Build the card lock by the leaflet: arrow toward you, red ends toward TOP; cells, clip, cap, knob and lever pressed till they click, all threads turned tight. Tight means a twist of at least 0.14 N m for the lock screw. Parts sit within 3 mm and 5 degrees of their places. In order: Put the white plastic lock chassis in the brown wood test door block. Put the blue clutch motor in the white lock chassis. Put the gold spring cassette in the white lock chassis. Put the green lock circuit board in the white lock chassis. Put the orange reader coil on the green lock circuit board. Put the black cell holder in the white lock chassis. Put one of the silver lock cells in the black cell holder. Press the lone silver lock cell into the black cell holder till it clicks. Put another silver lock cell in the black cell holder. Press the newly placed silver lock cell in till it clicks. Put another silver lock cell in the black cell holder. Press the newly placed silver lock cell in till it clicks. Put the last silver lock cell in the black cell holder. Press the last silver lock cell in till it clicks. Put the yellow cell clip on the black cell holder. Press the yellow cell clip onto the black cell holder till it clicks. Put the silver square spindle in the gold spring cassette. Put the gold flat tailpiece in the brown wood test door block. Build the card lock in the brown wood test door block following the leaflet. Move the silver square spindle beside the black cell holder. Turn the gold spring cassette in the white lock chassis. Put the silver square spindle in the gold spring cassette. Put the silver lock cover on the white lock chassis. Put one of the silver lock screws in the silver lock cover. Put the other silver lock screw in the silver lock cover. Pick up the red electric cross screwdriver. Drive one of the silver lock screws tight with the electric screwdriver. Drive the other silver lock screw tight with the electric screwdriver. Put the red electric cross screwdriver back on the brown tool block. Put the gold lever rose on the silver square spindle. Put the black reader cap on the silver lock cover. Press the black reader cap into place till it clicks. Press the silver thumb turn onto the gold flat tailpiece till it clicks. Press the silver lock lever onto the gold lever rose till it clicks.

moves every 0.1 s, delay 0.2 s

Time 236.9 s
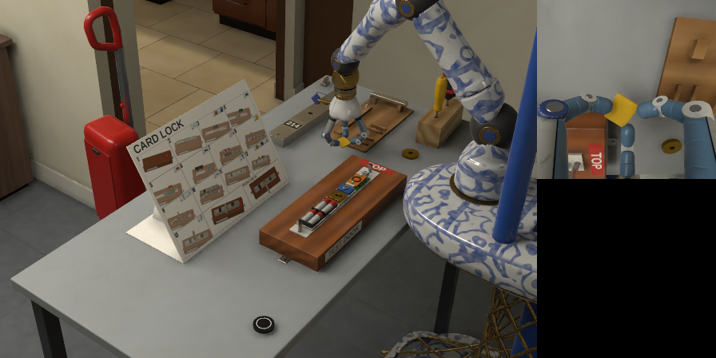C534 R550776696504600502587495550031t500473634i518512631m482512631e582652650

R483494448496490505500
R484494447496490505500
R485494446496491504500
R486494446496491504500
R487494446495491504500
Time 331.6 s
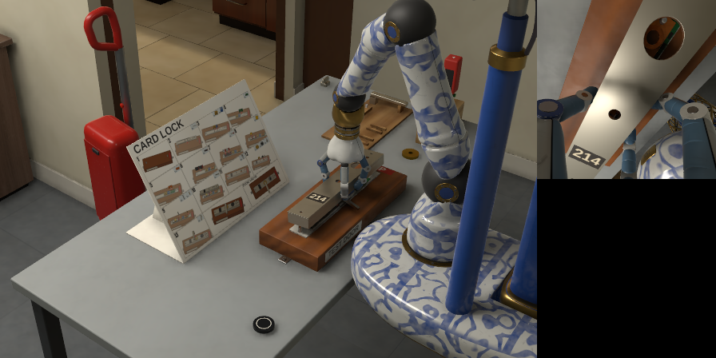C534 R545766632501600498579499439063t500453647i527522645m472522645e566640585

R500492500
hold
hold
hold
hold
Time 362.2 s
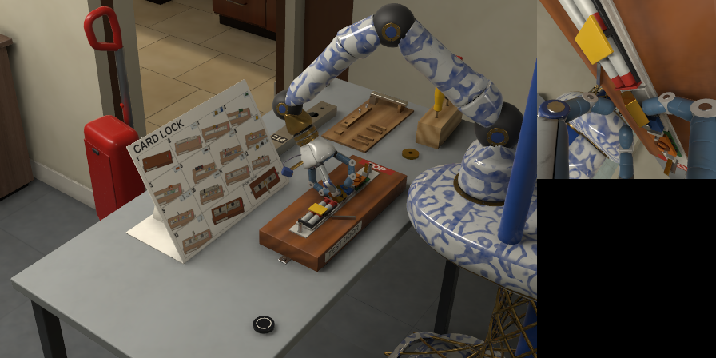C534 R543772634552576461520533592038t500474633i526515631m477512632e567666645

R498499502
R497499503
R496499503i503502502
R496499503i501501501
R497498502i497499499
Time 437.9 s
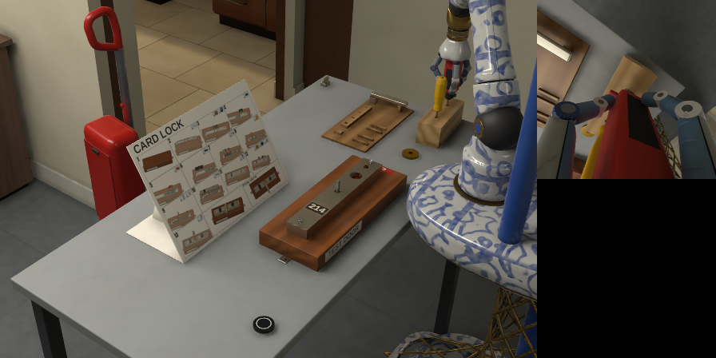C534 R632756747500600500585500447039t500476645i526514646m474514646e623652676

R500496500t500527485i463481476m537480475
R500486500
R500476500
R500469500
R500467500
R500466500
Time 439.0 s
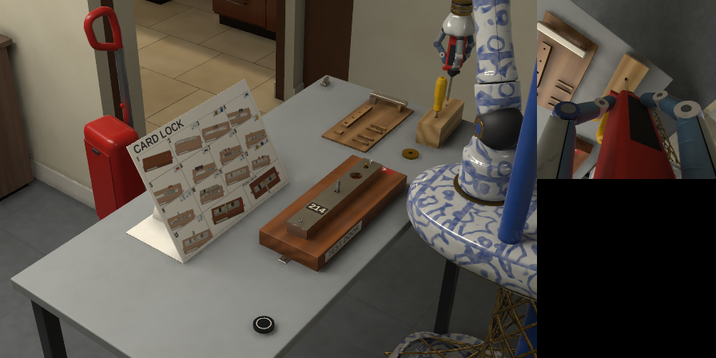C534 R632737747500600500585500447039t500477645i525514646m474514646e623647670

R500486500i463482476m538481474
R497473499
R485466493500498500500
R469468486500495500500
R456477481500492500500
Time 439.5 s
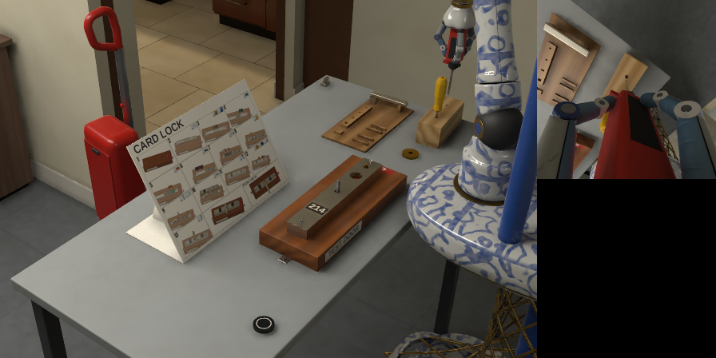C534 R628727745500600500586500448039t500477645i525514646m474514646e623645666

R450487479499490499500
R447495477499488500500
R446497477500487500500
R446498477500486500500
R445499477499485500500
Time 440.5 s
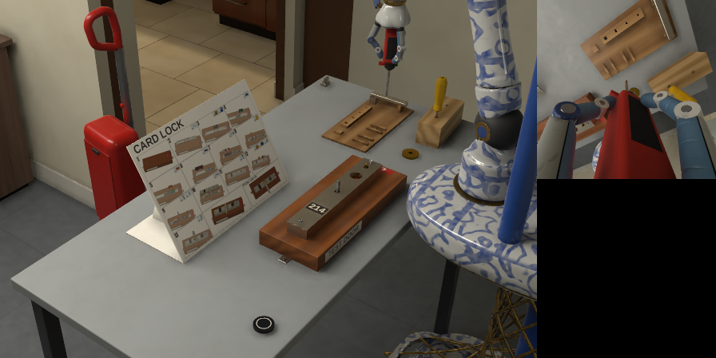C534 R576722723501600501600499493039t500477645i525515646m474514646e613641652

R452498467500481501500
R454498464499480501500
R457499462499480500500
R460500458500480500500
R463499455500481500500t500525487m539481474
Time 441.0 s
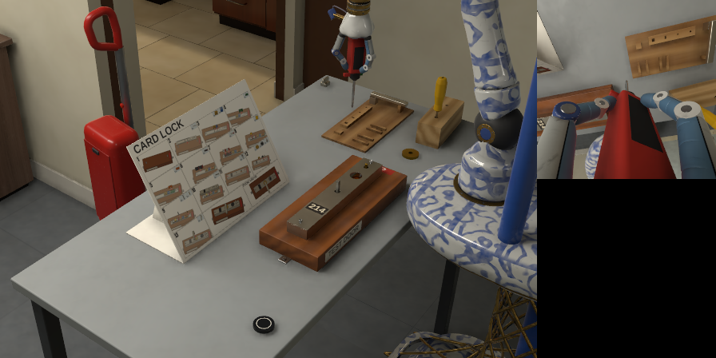C534 R551722706501600500596499527039t500477645i525515646m474514646e607641649

R467498452500481501500
R469498450500480501500
R473499448500480500500
R477499447499480500500m540481473
R480499445499481500500
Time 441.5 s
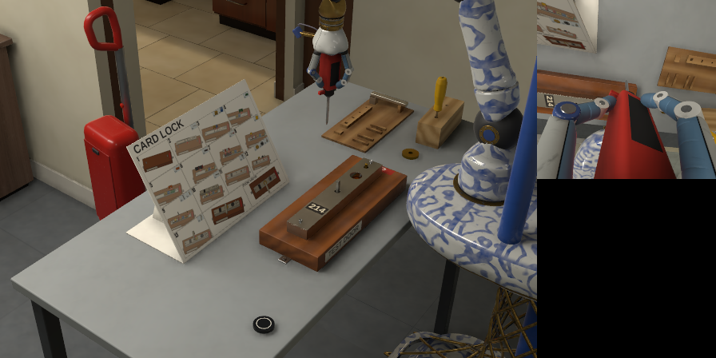C534 R534722681501600502581498559039t500477645i525515646m474514646e604641643

R484498444500482500500
R487498443500482500500
R489499443499482501500
R490499443499483501500
R491498443500484500500
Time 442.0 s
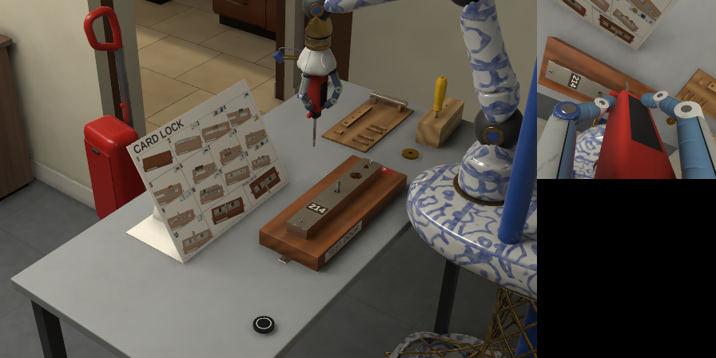C534 R525722652500600502556499583039t500477645i525515646m474514646e604640636

R492498442500485500500
R492499442499486500500
R492500443499488500500t499524487m541482472e488504494
R491503443499488500500
R492509447499490500500
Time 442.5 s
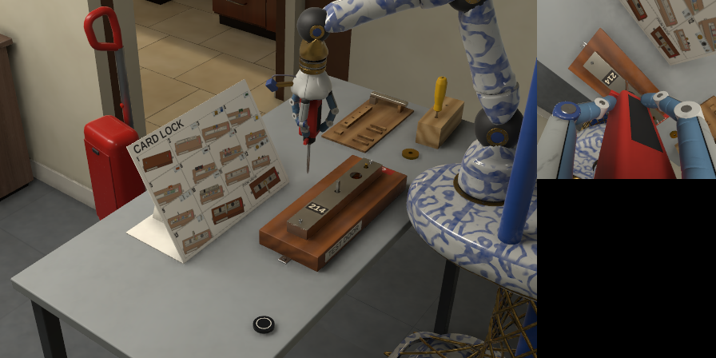C534 R521722622500600502533498594039t500477645i525515646m474514646e600640631

R493515452499492500500
R495519468500495501500
R498521485
R500514496
hold
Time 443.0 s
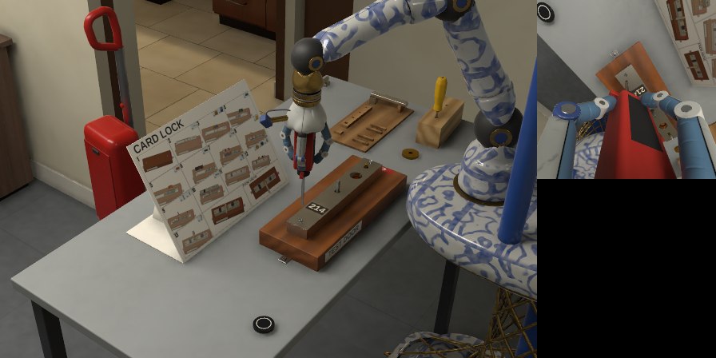C534 R517730601500600502521498598039t500477645i525515646m474514646e591644627

Rt499523488m541481471
hold
hold
hold
R500503501
R499508501
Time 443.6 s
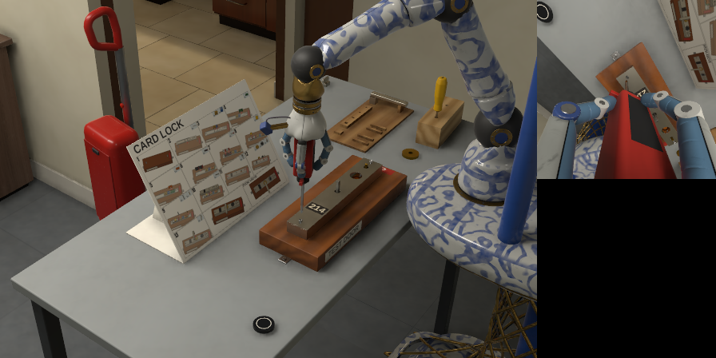C534 R517732601499600502521499598039t500477645i525515646m474514646e591644627

R499510502500500499500
R499509502
R500507501t499523488i461483475
R500506500
R500506500
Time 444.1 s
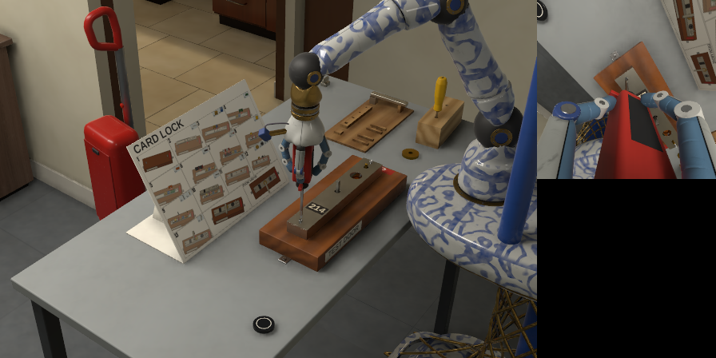C534 R517737602500600501521499598039t500477645i525515646m474514646e589645628

R500506500
R501505500t499522489i461484476m540482473
hold
hold
hold
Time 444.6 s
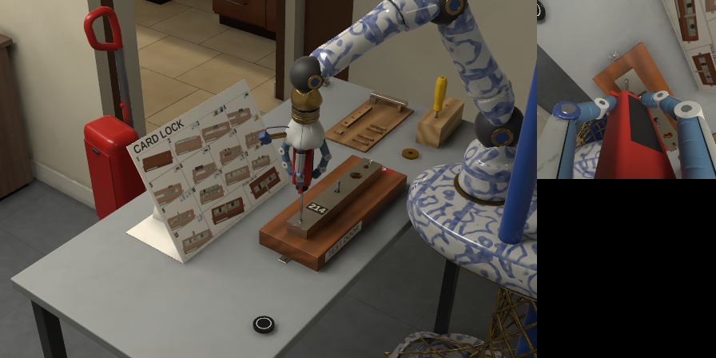C534 R517738602500600502521498598039t500477645i525515645m475514646e588646627

R500505500
hold
hold
hold
R500505501
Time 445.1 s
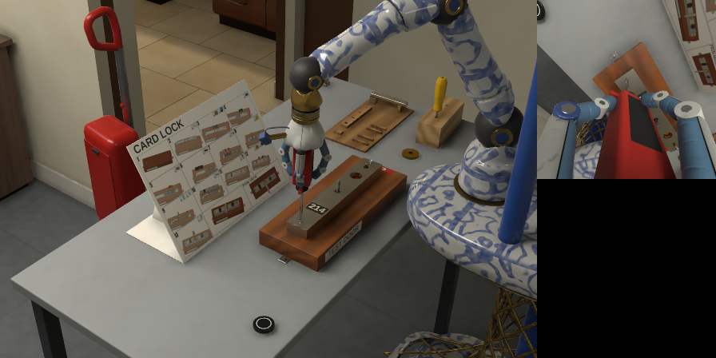C534 R517738602500600502521498598039t500477645i525515645m475514646e588646627

hold
hold
hold
hold
hold
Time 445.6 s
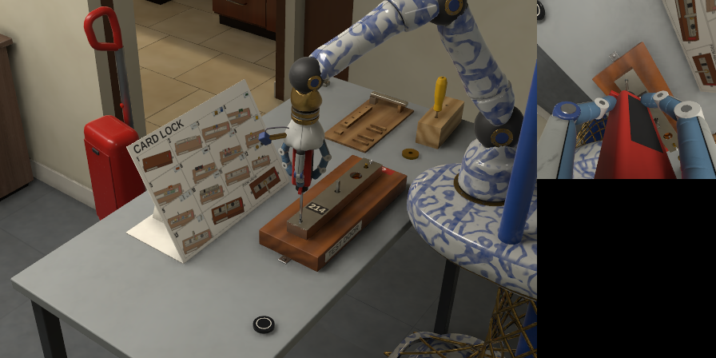C534 R517738602500600502521499598039t500477645i525515645m475514646e588646627

R500505500
Rt499521489m540482472
hold
hold
Rt499521490m540483473
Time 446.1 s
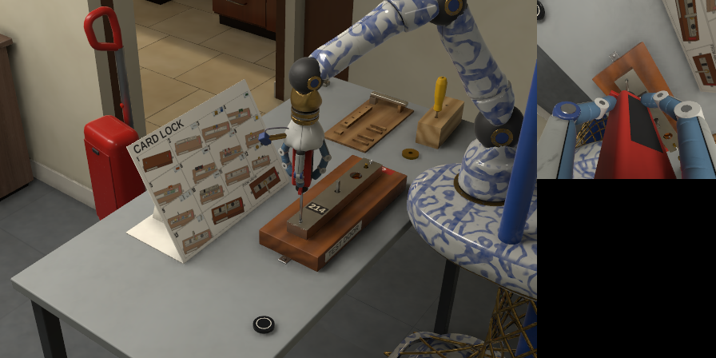C534 R517738602500600502521498598039t500477645i525515645m475514646e588646627

hold
hold
R501505501
hold
hold
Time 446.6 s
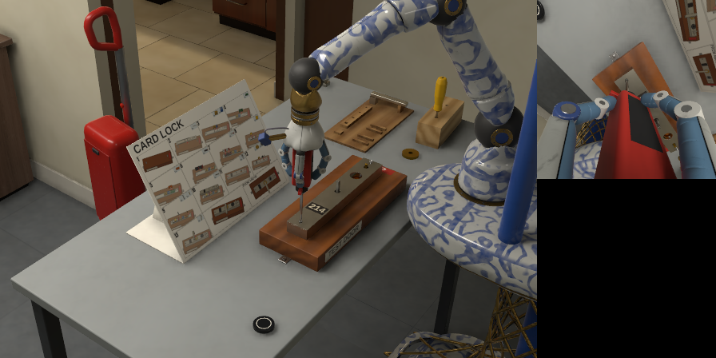C534 R517739602500600502521498598039t500477645i526515645m475515646e588646627

R500505500
Rt499521490i460485475
hold
hold
Rt499520490
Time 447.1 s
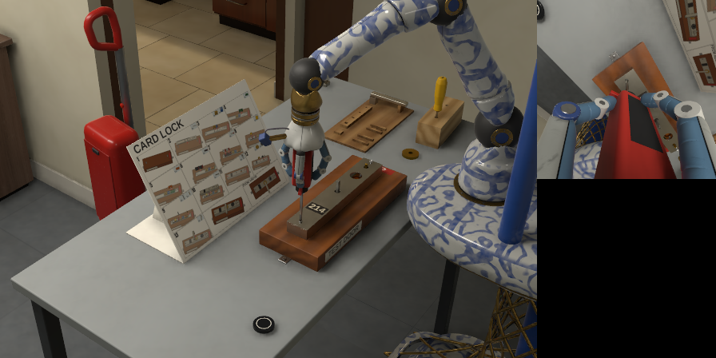C534 R517739602500600502521498598039t500477645i526515645m475515646e588646627

R500505501
hold
hold
hold
Rt499520491i460486475
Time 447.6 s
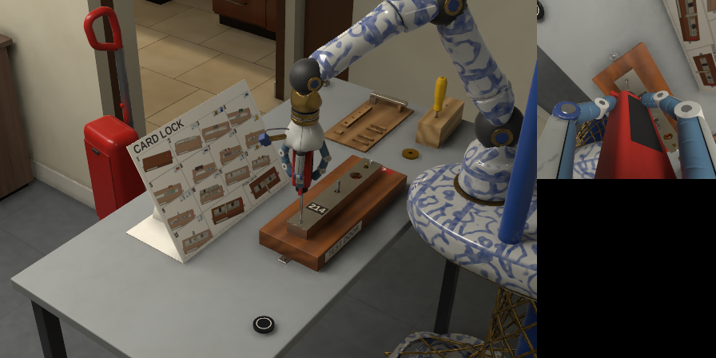C534 R517739602500600502521499598039t500477645i526515645m475515646e588646627

hold
hold
Rt499520491m540481471
Rt499519491i457489475m540476468
Rt499519491i456491475m538474469
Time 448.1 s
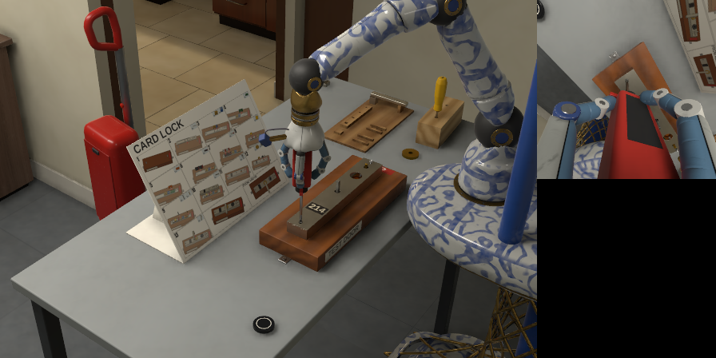C534 R517739602500600501520499598039t500478645i529511645m478519645e588646628

hold
Ri455492475m536474471
hold
Ri455493475m537473470
hold
R500503500i454494474m537473469
R500501500
R500499501500500500500
R500499501500494501500i454495474m536472469
R500499501500490501500
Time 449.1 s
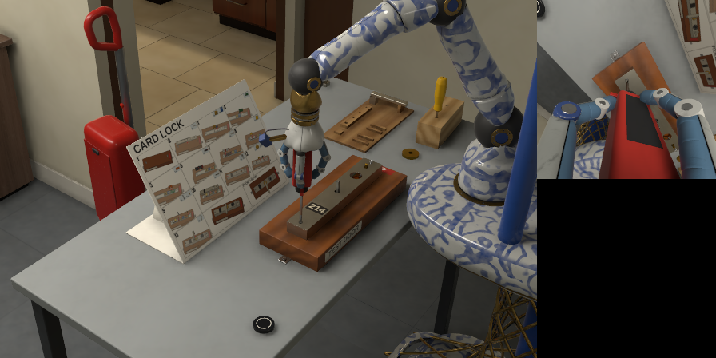C534 R517739602500600501518499598039t500477645i528512646m478517645e588646628

R501499500500488500500t500519491m536474471
R501500500500487500500
R501500500500487500500m536477473
R501496501500490500500i458489475m538479473
R501489501i460488476m540480472
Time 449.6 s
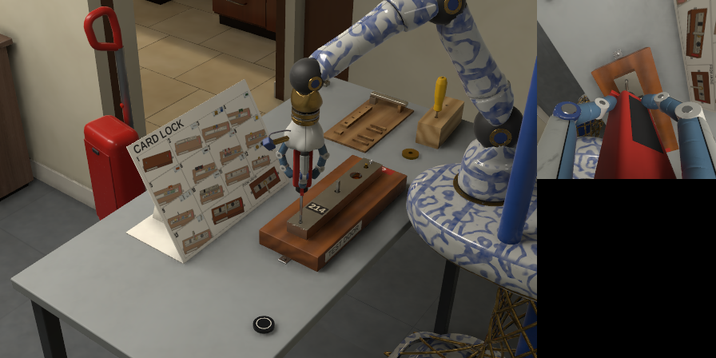C534 R517739602499600501492499600039t500477645i522518645m472511645e588646629

R501482500500499500500
R502477500t500526485i468475477m540483476
R500484500
R499492500i469475477m541484476
R500497500
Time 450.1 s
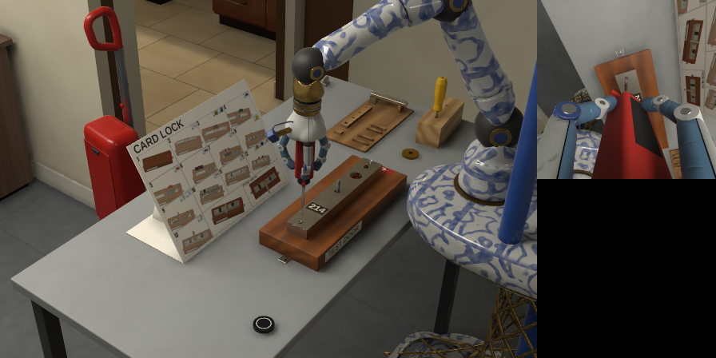C534 R517732602499600501490499599038t500477645i522516645m471511646e591644629

Ri466479477
hold
R502498505
R507496515
R514495528
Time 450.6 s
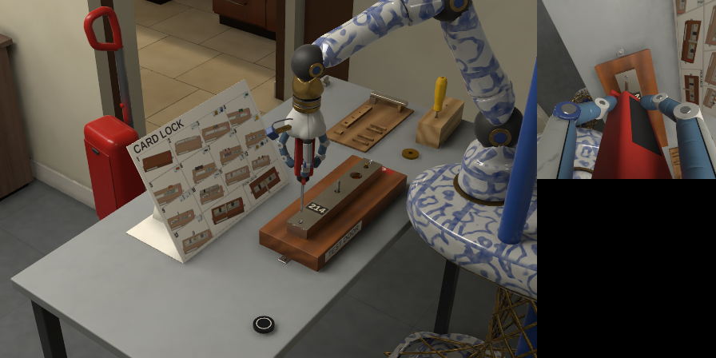C534 R517732603499600501490499599038t500477645i523516645m472512646e591644629

R520496540501500499500i465480476m539481475
R523497547
R525497551
R528497551
R531498550
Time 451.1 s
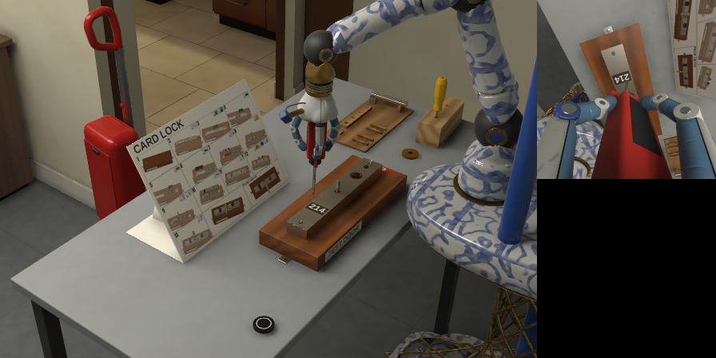C534 R527730623499600501490499599038t500477645i522516645m471511646e604639632

R533498547
R535497546
R538497543i465481476
R541498541
R541498538500500498500
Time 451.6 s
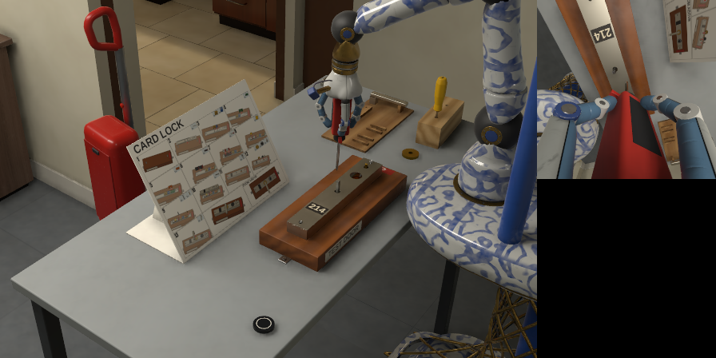C534 R545729647499600501490499599038t500477645i522517645m471511646e619635629

R540499537
R535502532
R526506524
R516507515
Ri465481476m539481475
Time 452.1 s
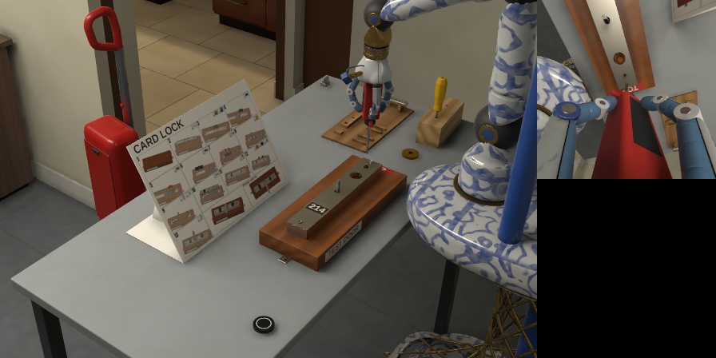C534 R564731664499600500490499599038t500478645i522517645m471511646e628635625

R502500501
hold
hold
R499503500
R498507499
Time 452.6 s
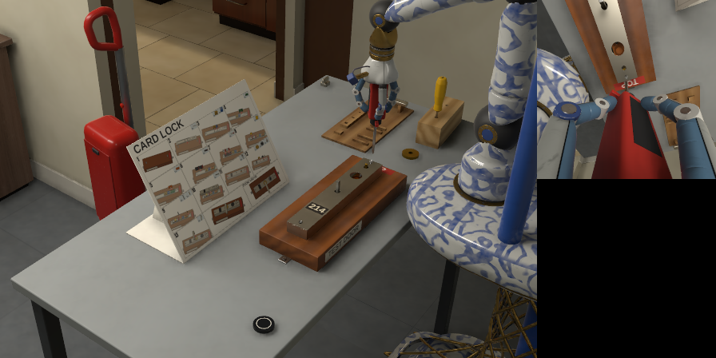C534 R566732666500600501490499599038t500478645i522517645m471511646e628635625

R498509498501500500500
R498508498
R499507499
R500507500
R500507500
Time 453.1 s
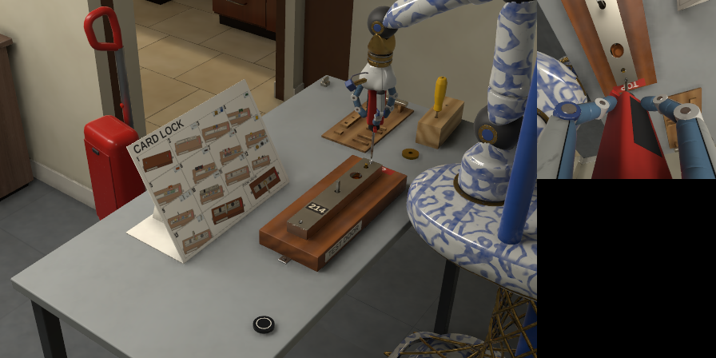C534 R565736665500600502490498599038t500478645i522517645m471511646e626635627

R500506500
hold
Rt500525486i465482477
R500504500
hold
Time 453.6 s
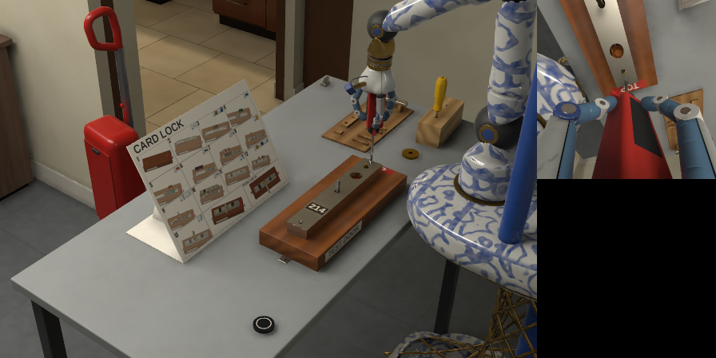C534 R565738665500600502490498599038t500478645i521517645m471511646e625635627

hold
R501505501
hold
hold
hold
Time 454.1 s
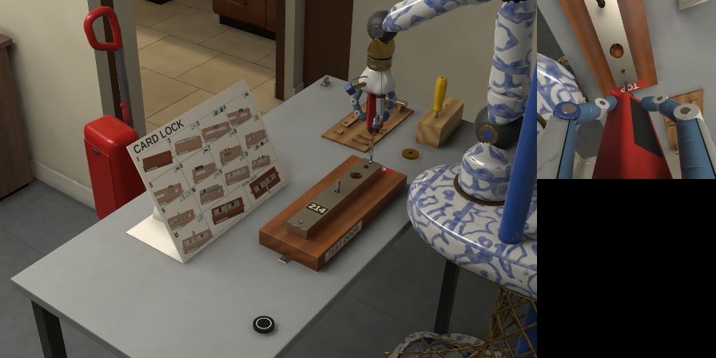C534 R565738665500600502490498599038t500478645i521518645m471511646e625635627

hold
hold
R500505500
hold
hold
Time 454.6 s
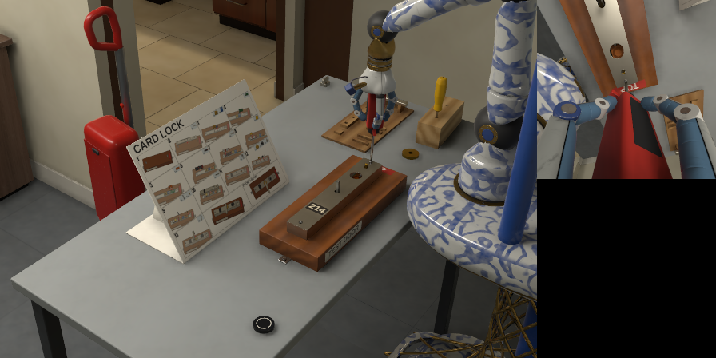C534 R565738665500600502490498599038t500478645i521518645m471511646e625635627

Ri464482476
hold
hold
hold
hold
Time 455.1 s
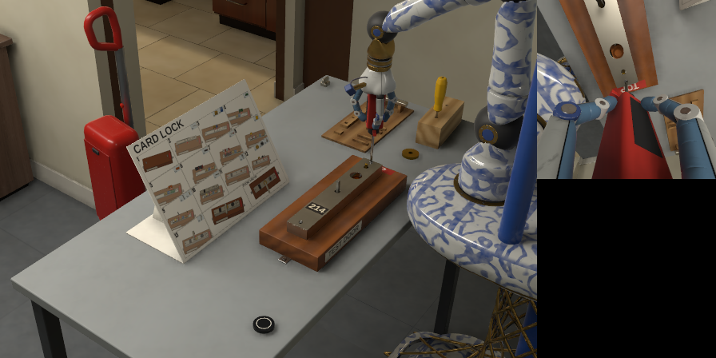C534 R565738665500600502490498599038t500478645i521518645m471511646e625635627

hold
hold
R500505501
hold
hold
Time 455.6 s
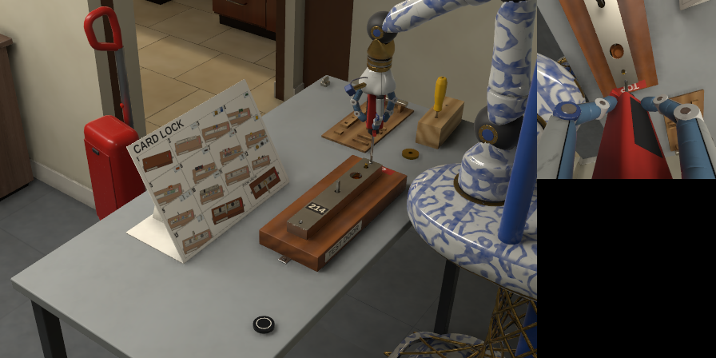C534 R565739665500600502490498599038t500478645i521518645m471511646e625635628

hold
hold
hold
hold
R501505500
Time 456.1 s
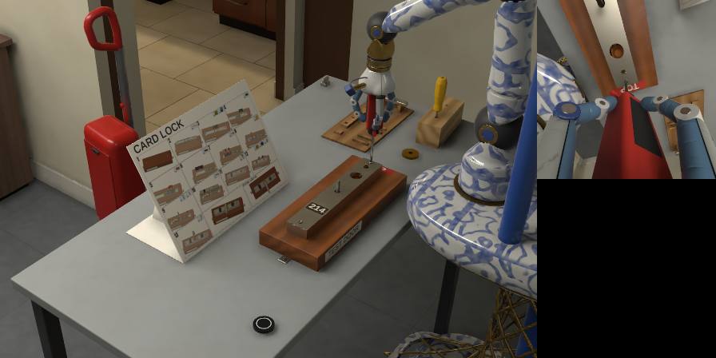C534 R565739665500600502490498599038t500478645i521518645m471511646e625635628

hold
hold
Rt500524487i462484475m538479475
Ri459488475m535474475
hold
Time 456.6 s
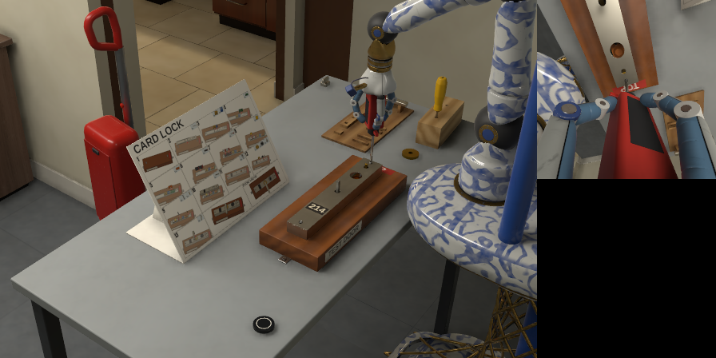C534 R565739665500600502488498599038t500478644i526514645m475516645e625635628

R499504500i458489474m535472474
R499502500
R499500500500501500500t501523488i457490474m534472474
R499500500500496500500
R500500500500491501500
R500500500500489501500
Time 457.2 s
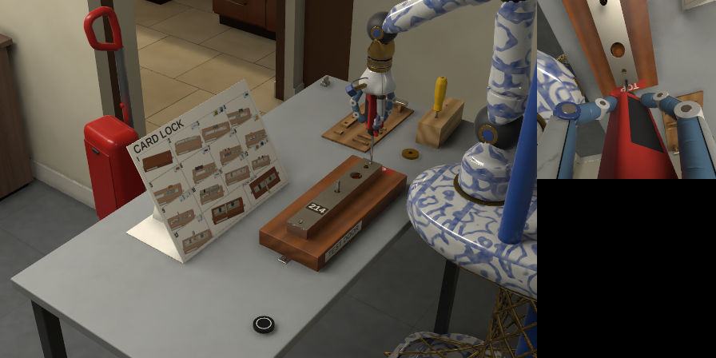C534 R565739665501600502484498599037t500478644i525515645m473511645e625635627

R501500500500488500500
R501500501500488500500
R501498501499488500500t501523488m538481475
R501492501500493500500
R501485501i464482474m539487477
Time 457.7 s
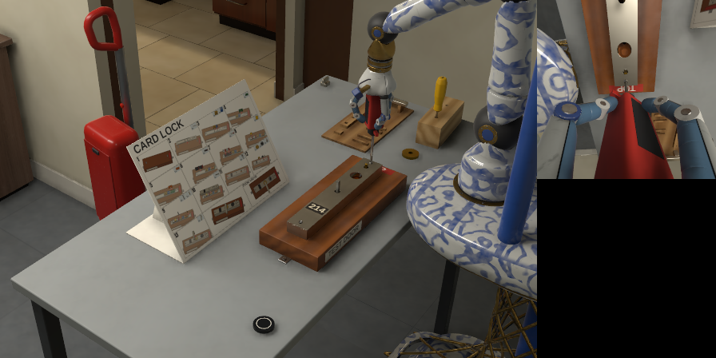C534 R565739665499600501462499592037t500479644i519521645m470504644e626635627

R501481500501500499500
R500482499i466479475m540489478
R500489500m541490478
Ri466478474
R500499500t500521489i466477474m541491478
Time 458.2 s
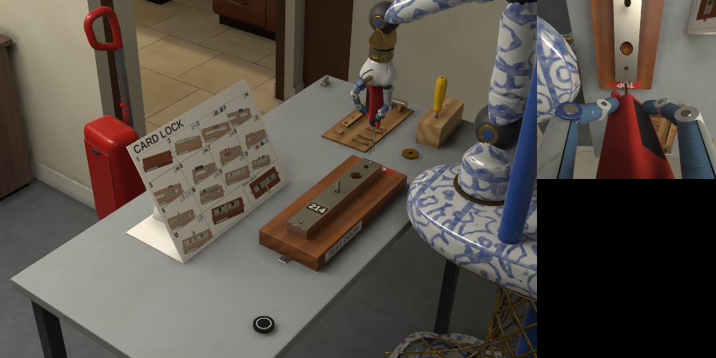C534 R565731665500600502459498591037t500480644i518522645m470504645e628635625

hold
Rt500520489i466477474m542492477
hold
R501494504500501500500i466476473m543493477
R502486511500503500500
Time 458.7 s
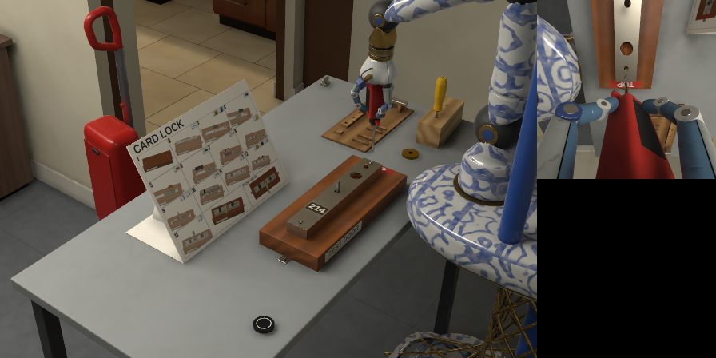C534 R565731665500600502459498591036t500480644i519521645m470505645e628635625

R503483524500508500500
R504488538500514500500i466475473m543494477
R505494546500519500500
R506497545500521501500
R506498541500521501500i465475472m544495477
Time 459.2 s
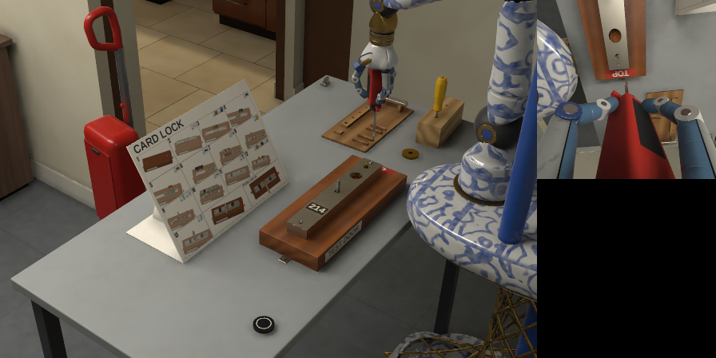C534 R566726679500600501477499597036t500480644i520520645m471506645e625635629

R505499537501521500500
R504500535501521500500
R505500534501522500500t500520489i466475473
R506499532501521500500
R508499531501521500500
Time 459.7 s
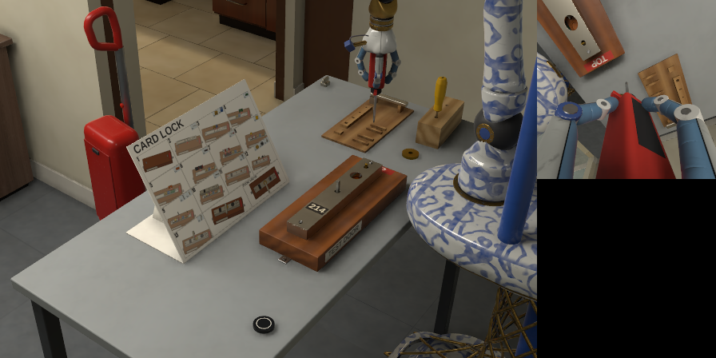C534 R569726699500600501515499599036t500480644i521519645m472507645e619636639

R509499529501521501500t500519490i463476472m543494476
R511499528501521501500e498504516
R513499527501521500500i463477473
R514499526501521500500
R515499524501521500500
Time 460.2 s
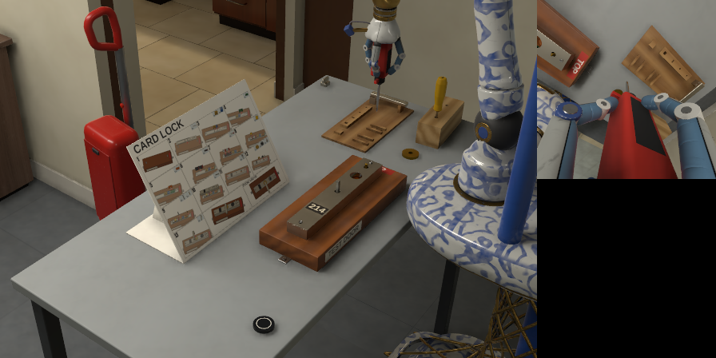C534 R575726714500600501551499586036t500480644i523517645m473509645e616639648

R517499523501521500500
R519499522501521500500
R521499521501521500500i462479472
R523499519501522500500
R524499518501521500500
